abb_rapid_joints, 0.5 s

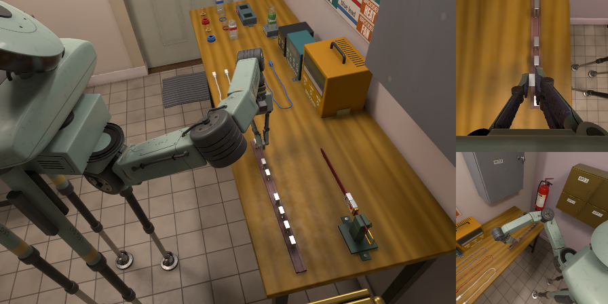R joints 15 118 -93 106 -73 106 160, 621 202 918, 14 -44 -89, -95 -31 0, 10. Torso joints 597. Base. Camera 657 -500 1662, -14 65 -75, 99 11 -9
MoveAbsJ [14.5,118.0,-93.1,105.7,-72.7,106.0,159.7], vmax, fine, tool0;
g_MoveTo 10.4;
Set_torso [597.1];
Set_base [0.0,0.0,0.0];

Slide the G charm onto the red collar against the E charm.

MoveAbsJ [8.3,115.8,-98.8,83.6,-79.1,107.6,144.0], vmax, fine, tool0;
g_MoveTo 0.0;
